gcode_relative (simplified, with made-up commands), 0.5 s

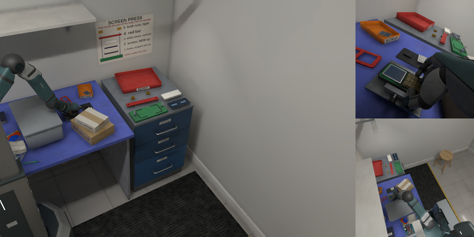R 317 -500 26, 35 -1 -94, -2 -100 0, 20, tips 17 23 106, 17 71 107, 6 44 74. Base. Camera -1228 -138 1343, 59 -47 -66, -55 -83 9

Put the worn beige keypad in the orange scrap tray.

G91 G1 X0.0 Y0.0 Z0.0 A0.0 B0.0 C0.0 S4.2
M100 (thumb) -0.1 6.0 -1.5
M100 (index) 1.7 -6.4 -2.5
M100 (middle) 0.0 0.1 -4.7
